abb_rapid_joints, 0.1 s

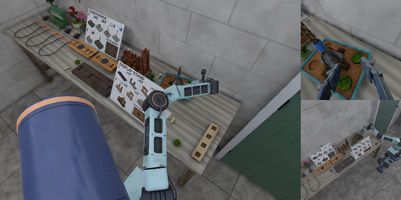R joints -43 77 -69 78 -61 -72 -96, 744 231 129, 44 54 -71, 78 -62 1, 58. Torso joints 380. Base. Camera -15 -9 1026, 45 35 -82, 60 -80 -1
MoveAbsJ [-43.0,77.5,-69.2,77.8,-60.5,-71.5,-96.5], vmax, fine, tool0;
g_MoveTo 57.6;
Set_torso [380.4];
Set_base [0.0,0.0,0.0];

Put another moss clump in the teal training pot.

MoveAbsJ [-46.6,74.7,-73.3,85.8,-67.2,-78.1,-99.3], vmax, fine, tool0;
Set_base [0.1,0.2,0.0];
